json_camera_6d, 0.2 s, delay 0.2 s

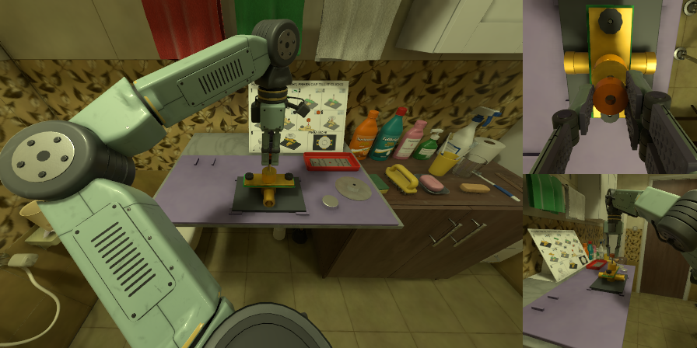R 23 -52 478, 0 76 65, -1 65 -76, 28. Base. Camera 439, 0 -76 -65
{"arm": {"position": [0.023, -0.052, 0.478], "rotation": [1.000, 0.010, -0.007, -0.011, 0.646, -0.763], "gripper": 0.028}, "base": [0.000, 0.000, 0.000]}

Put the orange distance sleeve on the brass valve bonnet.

{"arm": {"position": [0.024, -0.044, 0.485], "rotation": [1.000, 0.009, -0.007, -0.011, 0.646, -0.764], "gripper": 0.013}, "base": [0.000, 0.000, 0.000]}
